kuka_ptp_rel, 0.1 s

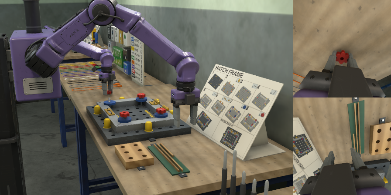R joints 137 22 -9 84 3 -59 90, 541 -429 942, 0 0 -100, -100 -4 0, 54. L joints 127 82 30 101 69 78 120, 433 470 837, 0 0 -100, -81 -58 0, 37. Torso joints 752. Base. Camera 50 -1551 1384, 28 92 -27, 95 -30 -1

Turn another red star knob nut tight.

R: PTP_REL {A1 2.01, A2 -0.10, A3 0.56, A4 2.80, A5 -1.66, A6 0.66, A7 -2.98}
L: PTP_REL {A1 2.81, A2 1.33, A3 0.61, A4 2.06, A5 -2.27, A6 4.60, A7 -1.06}
L: GRIP(27.9)
